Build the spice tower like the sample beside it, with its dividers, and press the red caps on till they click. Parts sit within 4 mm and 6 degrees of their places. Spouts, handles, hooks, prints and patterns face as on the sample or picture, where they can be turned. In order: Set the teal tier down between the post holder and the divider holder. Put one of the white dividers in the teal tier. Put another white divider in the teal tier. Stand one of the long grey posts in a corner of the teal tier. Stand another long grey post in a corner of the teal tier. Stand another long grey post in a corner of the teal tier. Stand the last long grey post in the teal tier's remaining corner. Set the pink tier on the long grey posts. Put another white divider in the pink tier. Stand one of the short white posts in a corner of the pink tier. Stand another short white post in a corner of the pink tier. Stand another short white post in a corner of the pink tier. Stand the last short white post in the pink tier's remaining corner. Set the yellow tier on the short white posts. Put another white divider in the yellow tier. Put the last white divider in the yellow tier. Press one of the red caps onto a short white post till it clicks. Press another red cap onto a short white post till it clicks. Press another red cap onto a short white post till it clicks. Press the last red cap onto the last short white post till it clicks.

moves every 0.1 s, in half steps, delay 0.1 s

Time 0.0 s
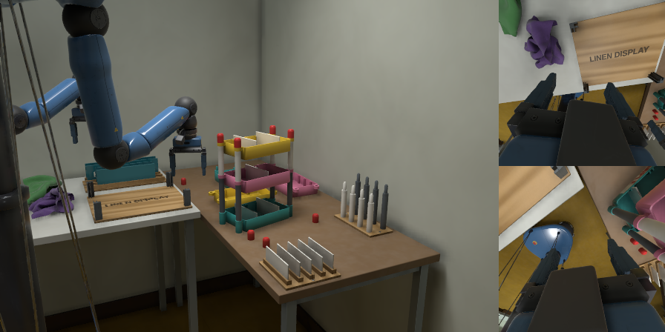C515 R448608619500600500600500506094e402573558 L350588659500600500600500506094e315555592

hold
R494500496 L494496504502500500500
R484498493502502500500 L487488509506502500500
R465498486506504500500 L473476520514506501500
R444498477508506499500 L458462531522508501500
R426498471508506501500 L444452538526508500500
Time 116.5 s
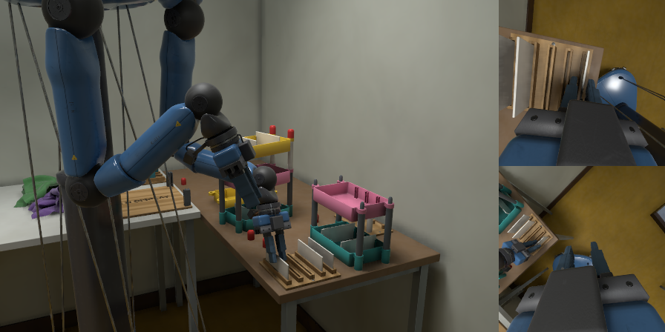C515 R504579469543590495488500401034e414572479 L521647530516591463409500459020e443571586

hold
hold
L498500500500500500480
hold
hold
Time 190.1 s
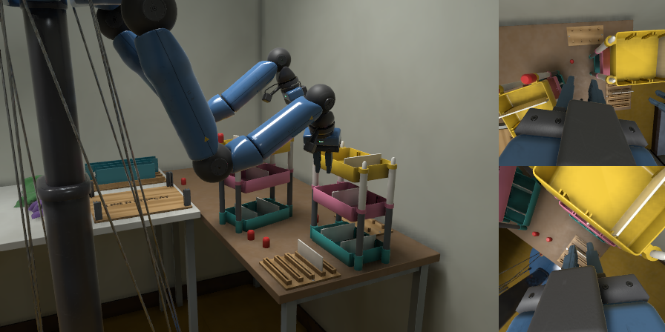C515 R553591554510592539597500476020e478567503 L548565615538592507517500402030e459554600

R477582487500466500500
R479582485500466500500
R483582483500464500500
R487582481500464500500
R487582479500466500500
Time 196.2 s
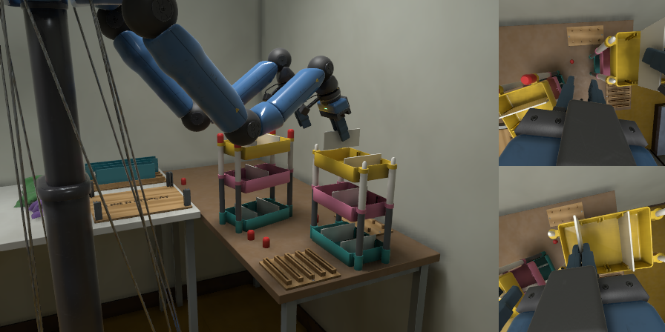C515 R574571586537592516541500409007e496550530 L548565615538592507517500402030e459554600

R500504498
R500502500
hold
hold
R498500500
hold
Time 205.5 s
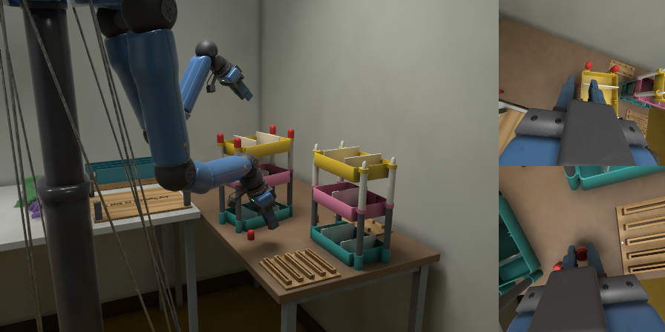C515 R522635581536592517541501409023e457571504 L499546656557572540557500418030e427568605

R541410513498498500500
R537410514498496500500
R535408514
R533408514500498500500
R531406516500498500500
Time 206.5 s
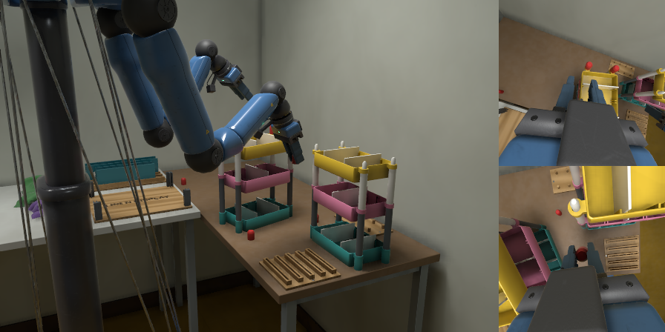C515 R542581590535592519547500412023e475563523 L499546656557572540557500418030e427568605

R558428526500496498500
R558444526502496500500
R552462523
R535486514502498498500
R516502507
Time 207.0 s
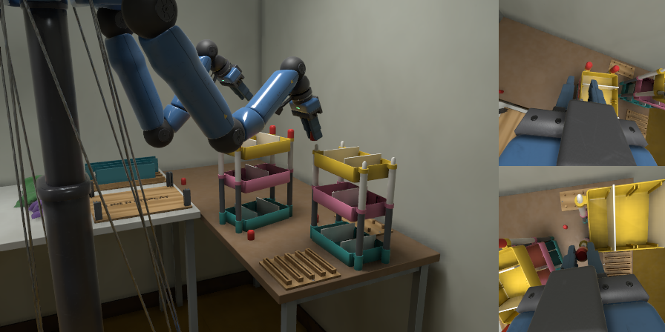C515 R555571596534592520549501413023e487555532 L500546656557572540557500418030e427568605

R504506502
hold
hold
hold
R500508498
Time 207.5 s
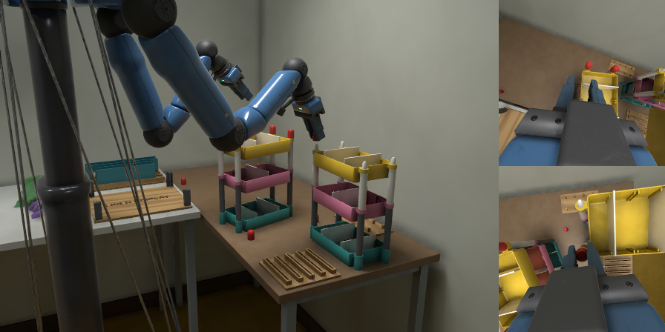C515 R556572596535591521549501413023e487555532 L499546656557572540557500418030e427568605

R500516498498500500500
R500518498
R500518498
R500522498
R500524500
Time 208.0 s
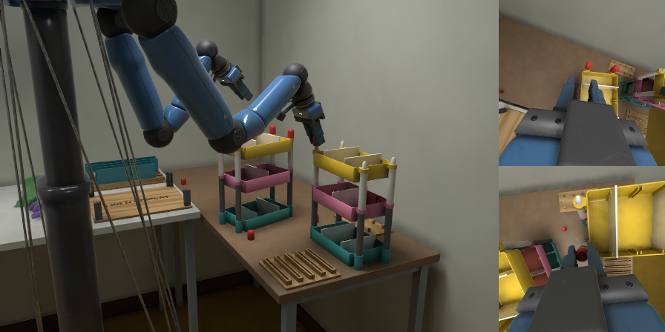C515 R556577596535592520549500413023e486556531 L499546656557572540557500418030e427568605

R500526500
R500526500
R498528498
R498536498
R500536500
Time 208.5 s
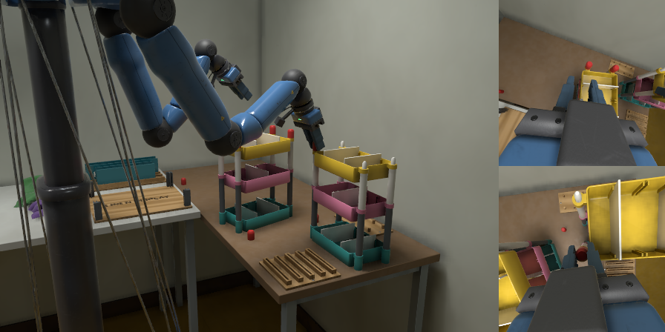C515 R556580596537591521549500413023e485557530 L498546656557571540557500418030e427568605

R502534500
R502520500
R502506498
R502504500
R500502500
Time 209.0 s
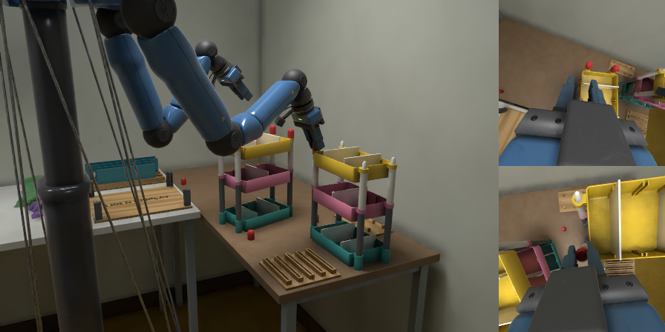C515 R556580596535591520549500413023e485557530 L500547656557572540557500418030e427568606

hold
hold
R498502498500500500523
hold
hold
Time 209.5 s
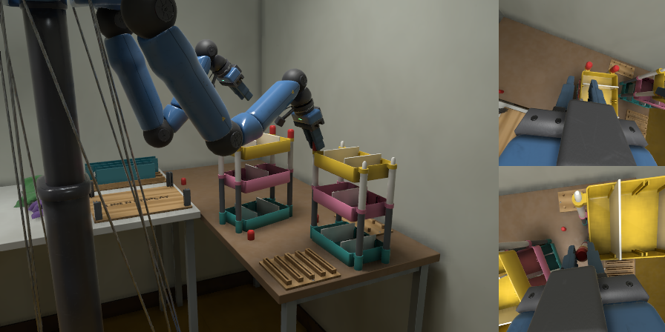C515 R556580596535591520549500413031e485557530 L499546656557572540557500418030e427568606

hold
hold
hold
R500498500
R500488500
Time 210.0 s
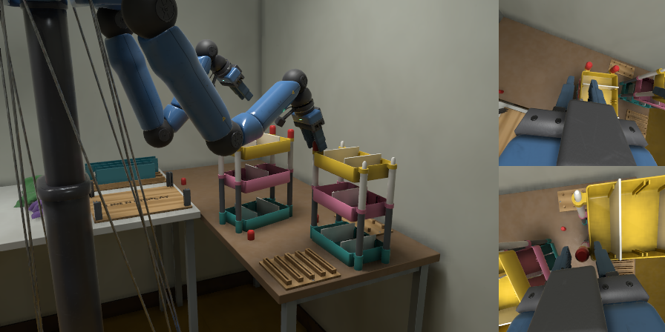C515 R556580596535591520549500413046e485557530 L499546656557572540557500418030e427568606

R498474498
R490468495500498500500
R477474489500496500500
R457500481500492498500
R438530474502490498500
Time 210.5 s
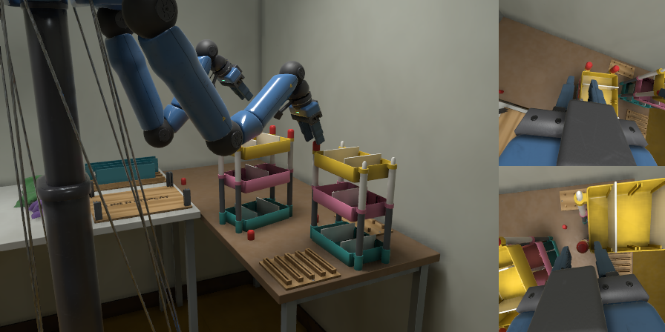C515 R550575593535591521552500415046e483558528 L500546656557572540557500418030e427568606

R437556482502490498500
R441572494502490498500
R448582505500490498500
R453586511500492500500
R453588511500492500500
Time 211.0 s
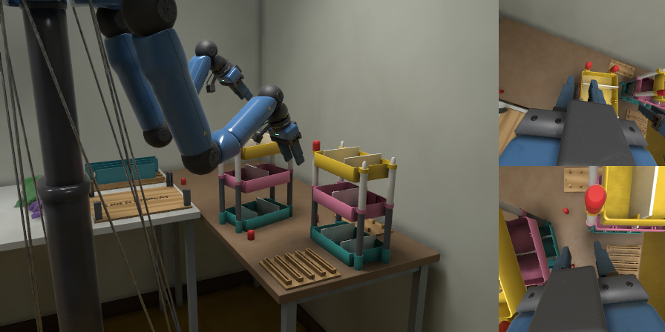C515 R535595592534590525560500420046e469567517 L499546656557572540557500418030e427568605

R452586507500490500500
R450586505500490500500
R448584503500490500500
R446582503500490500500
R444582502500490502500
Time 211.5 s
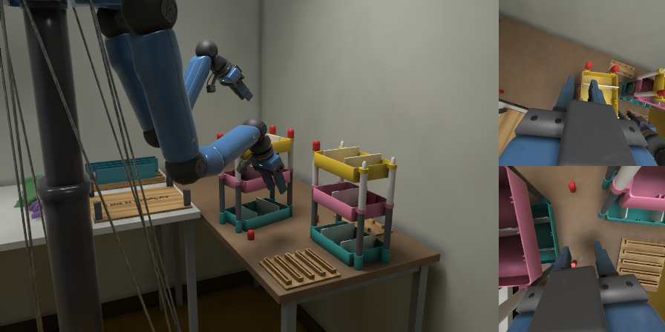C515 R521619594532591528567499426046e461570510 L499546656557572540557500418030e427568606

R444582500500490502500
R444580500500492502500
R446576497498492502500
R452566497498492502500
R466548496500494500500
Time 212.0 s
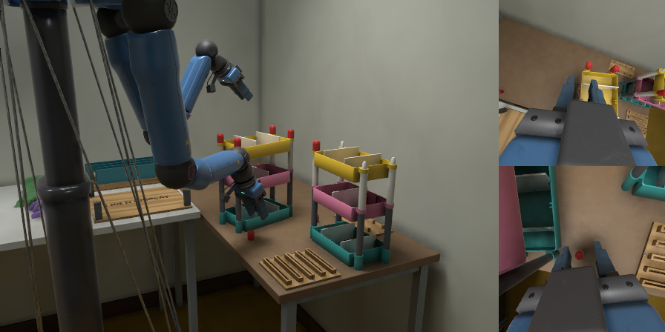C515 R505642594528591529573499432046e456571506 L499546656557572540557500418030e427568606

R478530497500496500500
R490514501
hold
R500498500
hold
R500500500
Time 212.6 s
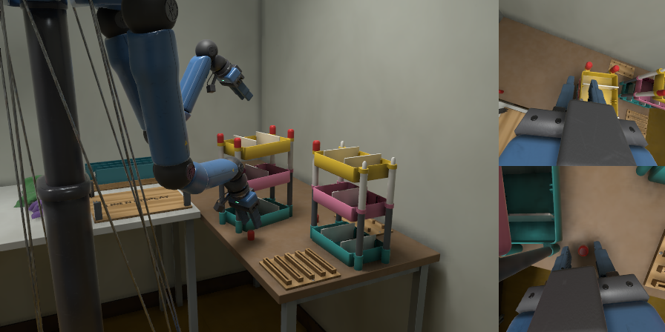C515 R503645594528591530574499433046e456571505 L499546656557572540557500418030e427568605

R500510500
R500522500502498502500
R500536500
R500542500 L500500500
R500536500
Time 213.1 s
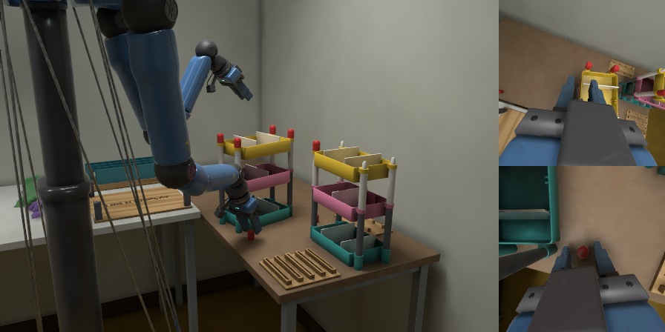C515 R503652594527591531574501433046e457571507 L499546656557572540557500418030e427568605

R498524500
R498512500
hold
hold
R500500498500500500460
R500500498500500500460
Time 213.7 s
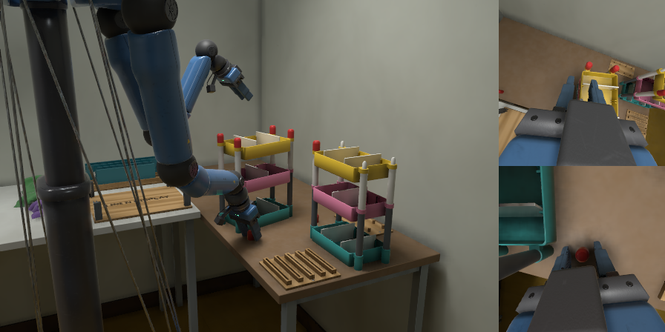C515 R503656594527591531575501433046e457571508 L499546656557572540557500418030e427568605

R500500500500500500460
hold
hold
R500498500500500500467
hold
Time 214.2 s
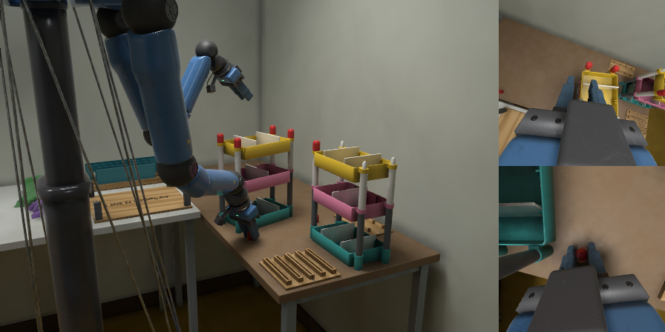C515 R503656594527591531575501433023e457571508 L499546656557572540557500418030e427568605

hold
hold
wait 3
R500488500
R502472500
R516452501
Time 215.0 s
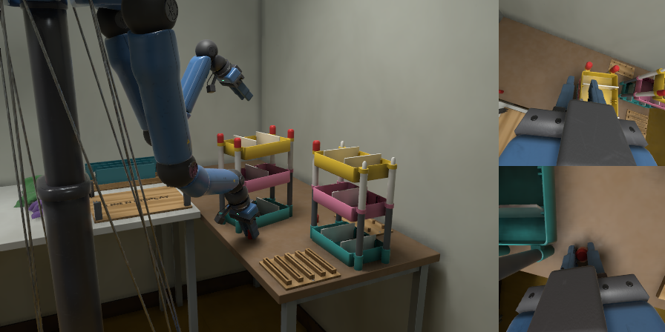C515 R503653594527591531575501433023e457571507 L499546656557572540557500418030e427568605

R532434504500502500500
R546424505
R557422508500502498500
R561422512500504498500
R559422514
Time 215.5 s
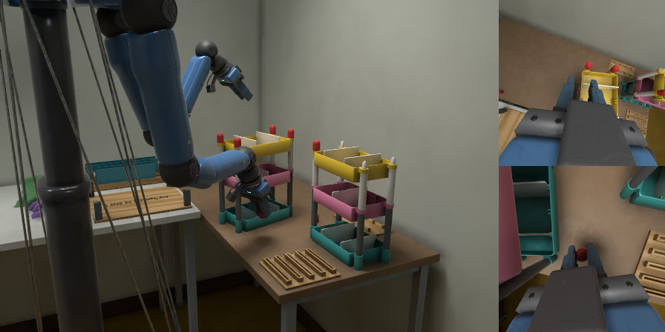C515 R516632596528591530573500432023e460570509 L499546656557572540557500418030e427568605

R557420518498502500500
R556420523498502502500
R554422525498504502500
R552424527
R552422531498502500500
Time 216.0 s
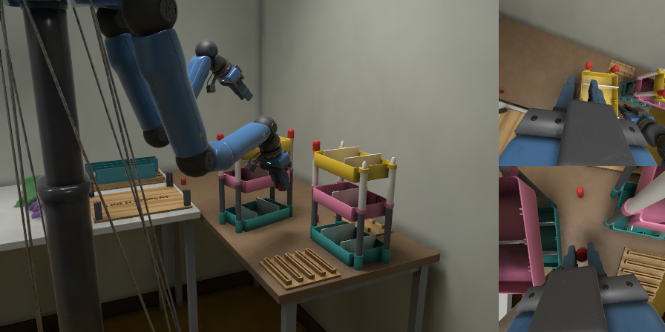C515 R531610602527592529572501430023e470566520 L499546656557572540557500418030e427568605

R552422535498502502500
R552422535498504502500
R552422533498504502500
R556424529
R560426522498502500500
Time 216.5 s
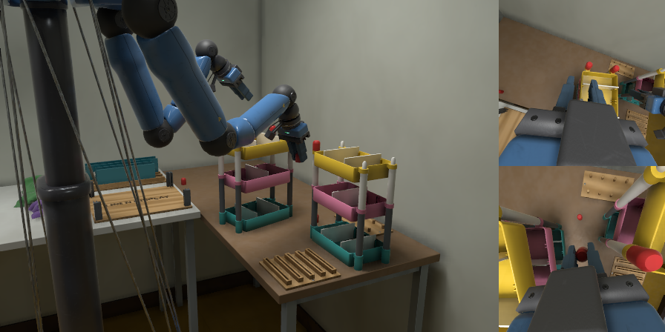C515 R547589611526593526570501428023e483555534 L499546656557572540557500418030e427568605

R567432512500504500500
R576438501
R584446491502502498500
R585456483504504496500
R579468477504504496500
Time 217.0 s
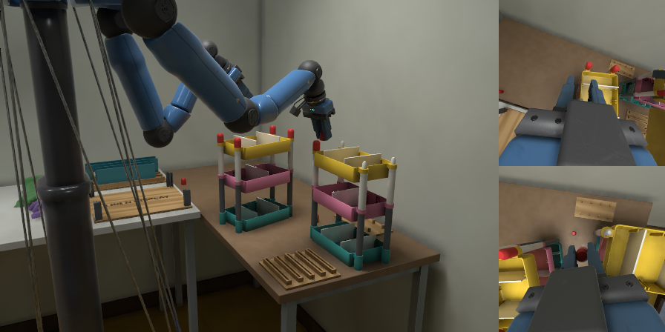C515 R568573610528592527568501426023e498542540 L499546656557572540557500418030e427568605

R565478476502502496500
R541496483
R519508491502502498500
R506508496
R500502500500500500500
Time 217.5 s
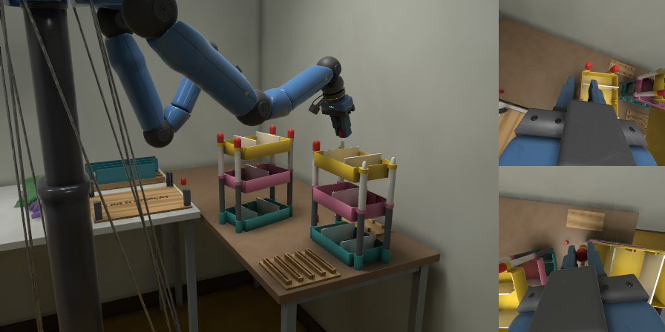C515 R579571606530591527566500425023e503539539 L499546656557572540557500418030e427568605

hold
hold
R498508500
R498516500
R500518500
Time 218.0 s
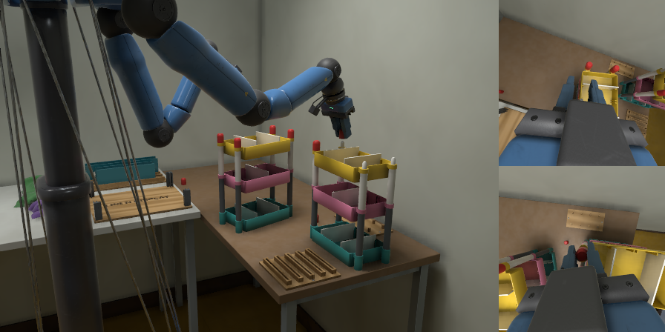C515 R578573606530591527567500425023e503539539 L499546656557572540557500418030e427568605

R500518500
R500522500
R500524500
R500526500
R498526500
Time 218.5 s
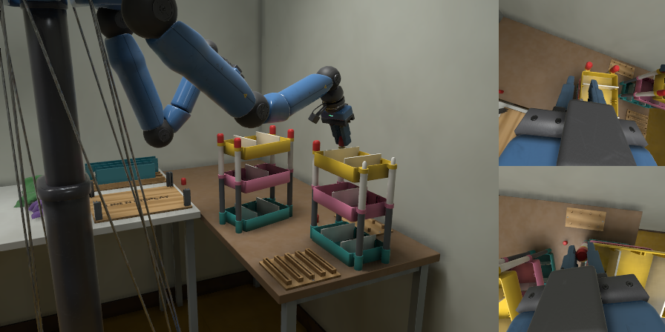C515 R579579607530591527567500425023e502540538 L499546656557572540557500418030e427568605

R498528498
R498536498
R500536498
R500534500
R500520500
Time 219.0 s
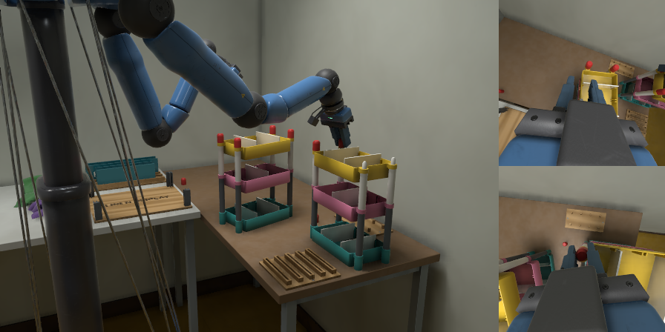C515 R578580606532591528567500425023e502540538 L498546656557571540557500418030e427568605

R500506500
R500502500498500502500
hold
hold
hold
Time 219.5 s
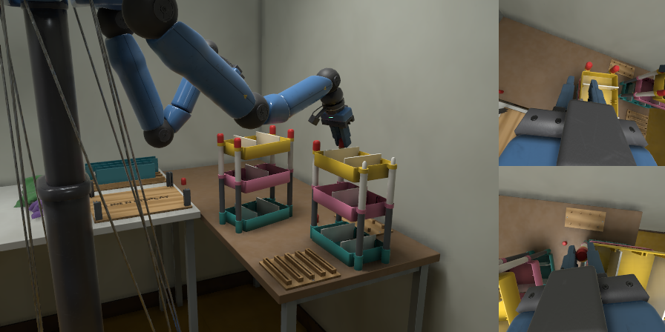C515 R579580607531591527567500425023e502541538 L499546656557572540557500418030e427568606

hold
R500502500500500502523
hold
hold
hold
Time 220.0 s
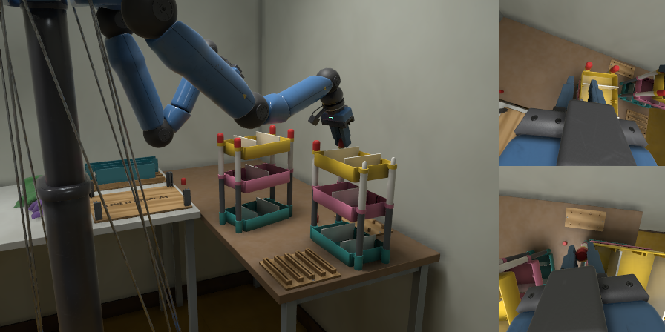C515 R578580606530591527567500425034e502541538 L499546656557572540557500418030e427568605

hold
hold
R500496500 L498500498
R500486500 L490510495498500502500
R498474500 L477522491496500506500
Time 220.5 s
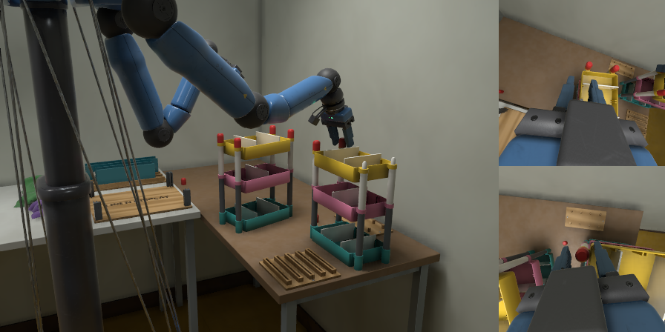C515 R579579607530591527567500425046e502540538 L499547656557572539557500418030e426569605

R493456508500502498500 L457542483493500510500
R483440519502502496500 L440558474491500513500
R472430532504504496500 L428570470489500517500
R465428542506506494500 L424574467487500519500
R469422546507506492500 L428576465485500519500
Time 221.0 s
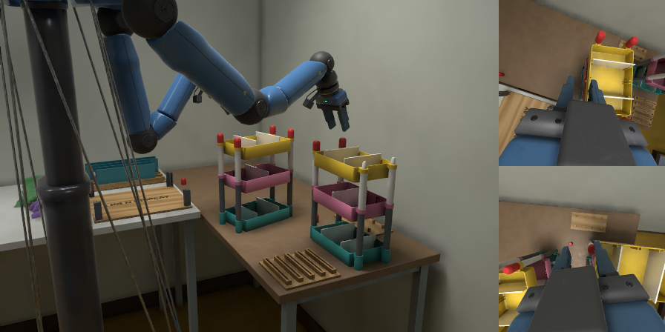C515 R573563613534589529564500423046e500538543 L482564649546583532557501418030e411572595

R473416544507506490500 L431578462485500521500
R475416542507506490500 L433578458485500521500
R475420544509504491500 L435576452485500521500
R475426542507504492500 L436570446485500521500
R474434540505504492500 L436566440483500521500
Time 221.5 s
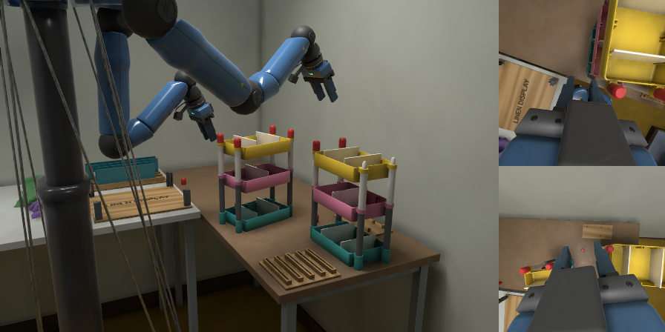C515 R566540626544583533560500420046e497531552 L463585637528594520557500418030e394571581

R480454529506504494500 L436566438483498521500
R487472519504502496500 L436564438485498521500
R495488508 L438560440487500521500
L444554443487500519500
L461540458489500513500
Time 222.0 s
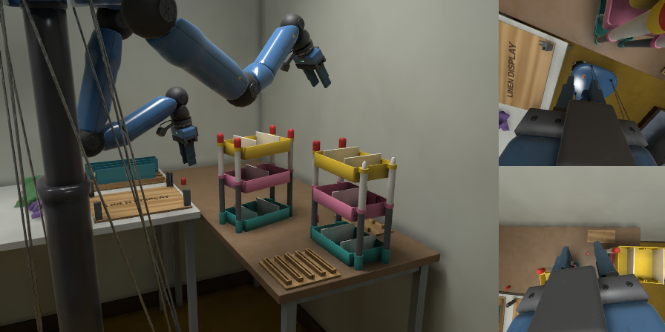C515 R563533630547581534559500419046e496529555 L445603619508599506558500418030e378567571

L476524473495500508500
L489510489498500504500
hold
L500500500
hold
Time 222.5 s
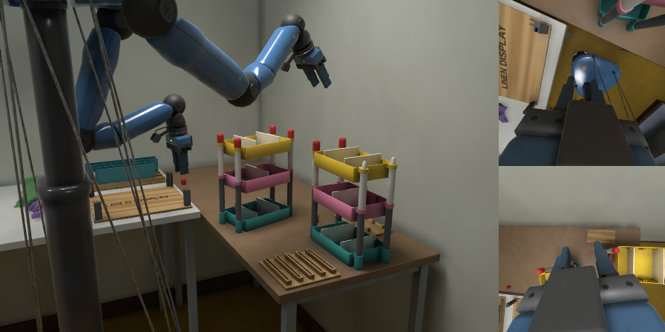C515 R563533630547581534559500419046e496529555 L443606617506600504557500418030e375565570

hold
hold
hold
L500498500
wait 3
R500502500 L500502498
R500510500e500510500 L500510498e500510500
R500522498e500524500 L500522500e502524500
R500532500e500534500 L500532500e502536500
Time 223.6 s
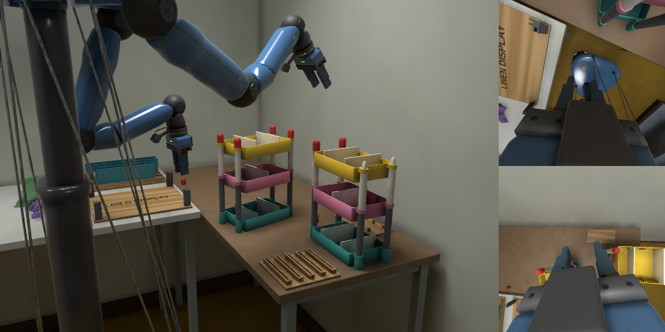C515 R563535630547581534559500419046e496531555 L443607616506600504557500418030e375568570

R500540500e500540500 L500542500e500540498
R500550500e498546498 L500550500e500540498
R500548500e498544498 L500548500e500540498
R500542500e500540500 L498542500e500540498
R500538500e500540500 L498538500e502540498
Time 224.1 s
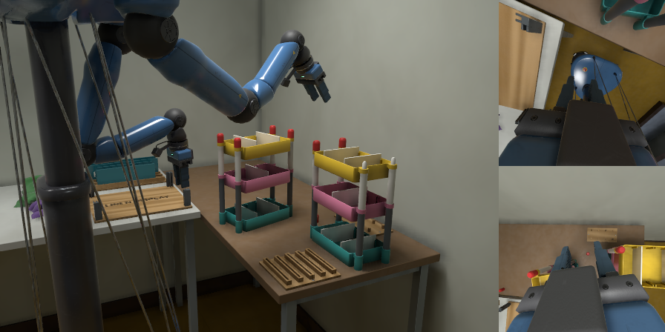C515 R563548630547581534559500419046e495543555 L443620617505600504557500418030e375579569

R500538500e500540500 L500538500e502540500
R500540500e500540500 L502540500e500540500
R500542500e500542500 L500540500e500540500
R500542498e500542500 L500540500e500540500
R500536498e500540500 L500536498e502540500
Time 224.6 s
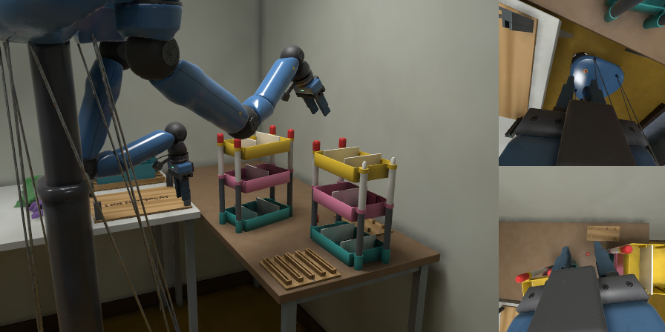C515 R563560630547581534559500419046e495555555 L443632617506600504557500418030e375590570

R498538500e500540500 L500540498e502540500
R498538500e500540500 L500540500e502540500
R500538500e500538500 L500536500e502540500
R500538500e500538500 L500538500e502540500
R500540500e500540500 L500540500e502540498
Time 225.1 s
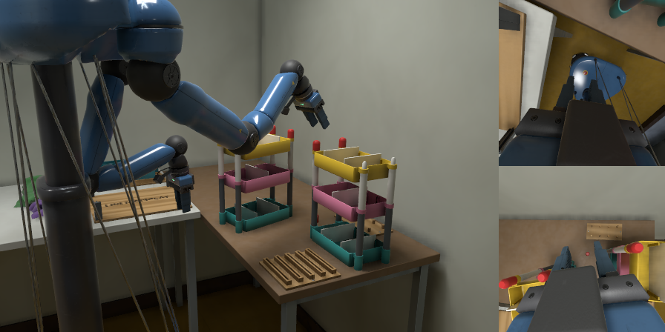C515 R563570630547581534559500419046e495566555 L443642616506600504557500418030e375601570

R500538500e500540500 L500540500e502540498
R500534500e500538502 L500534500e502540500
R500524500e502532504 L500524500e504540502
R500512498 L500512500e502524500
hold
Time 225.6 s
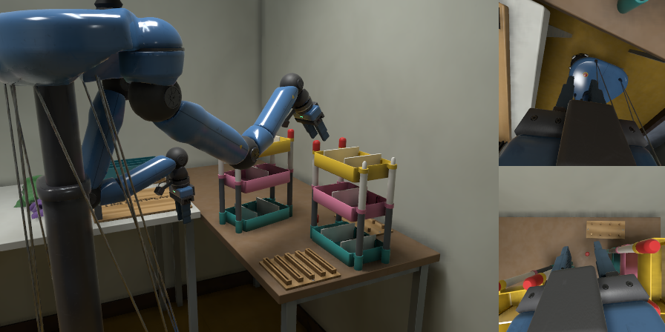C515 R563579630547581534559500419046e496575555 L443651617506600504557500418030e375612570

hold
L498500498
hold
hold
R500512502
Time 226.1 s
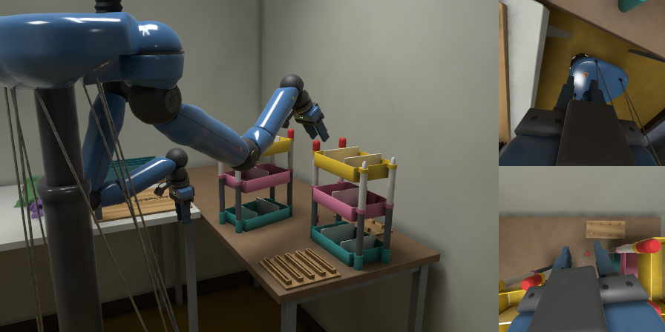C515 R563579630547581535559500419046e496575555 L443651616506600504557500418030e375611570

R500526500
R500548500
R500568500
R500582500
R500590500
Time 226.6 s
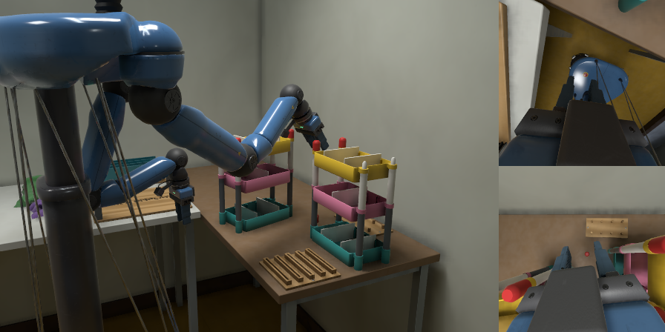C515 R563592630547581534559500419046e493581552 L443651616506600504557500418030e375611570

R500594500
R500594500
R500592500500502500500
R500592498
R500592500
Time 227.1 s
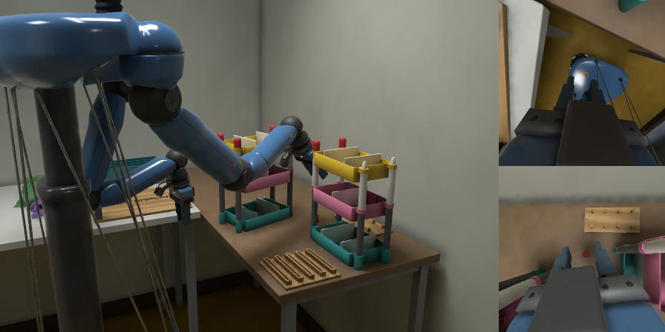C515 R563618630548581534558500419046e490588547 L443651616506600504557500418030e375611570

R500590500
R500584498
R500576498
R500554500
R500530500
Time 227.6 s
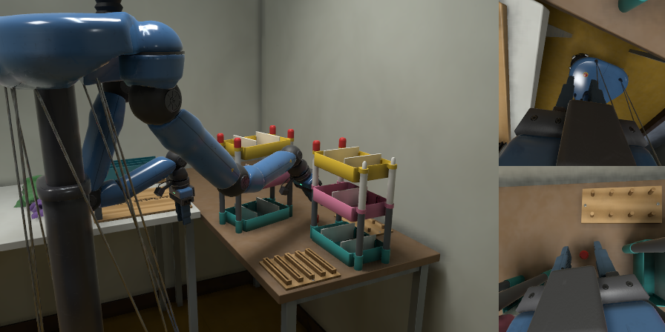C515 R563641630548581534558500418046e489590546 L443651616506600504557500418030e375611570

R500512500 L500500500
hold
hold
R498510502
R496524502502498500500
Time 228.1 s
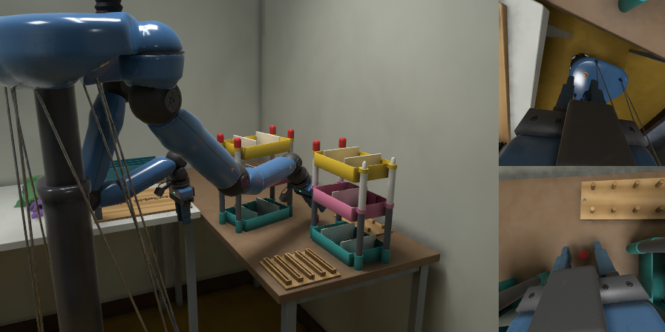C515 R563645630548581534558500418046e489590546 L443651616506600504557500418030e375611570

R496536502
R498544500
R500536500
R500526498
R500512500
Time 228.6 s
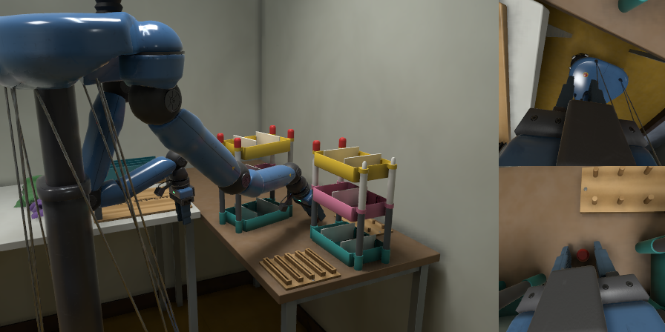C515 R563654631547581535559501419046e490588547 L443651617506600504557500418030e375611570

hold
hold
R498498500500500500460
R498500498500500500460
R500500498500500500460
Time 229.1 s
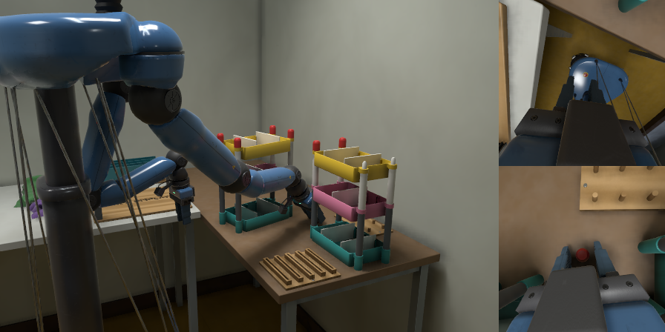C515 R563655631548581535559501419041e489588547 L443651616506600504557500418030e375611570

R502500500500500500460
hold
hold
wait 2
R500486500
R498468500
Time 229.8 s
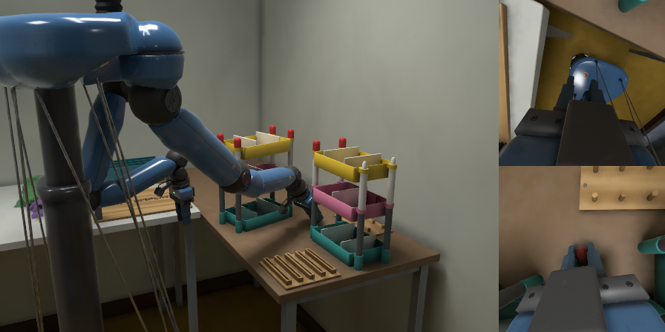C515 R563655631547581535559500419023e489589547 L443651616506600504557500418030e375611570

R498444496
R496424492
R494410492
R491402491
R493398490500500498500
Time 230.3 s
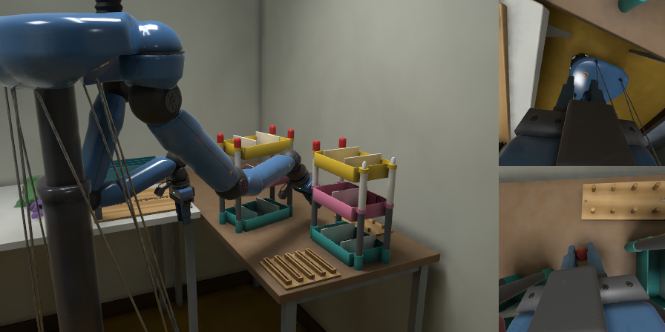C515 R562635629547581535559501419023e487593544 L443651616506600504557500418030e375611570

R493400490
R493400490
R493398490502500500500
R493396490
R493398488500500498500
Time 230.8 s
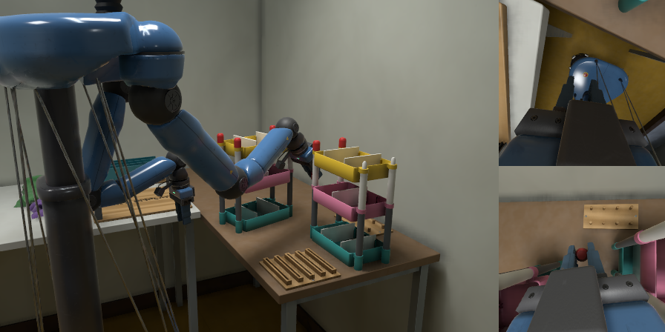C515 R560607626548580536559501419023e488590546 L443651617506600504557500418030e375611570

R495400486
R499402480
R510406467
R521418453
R534434436
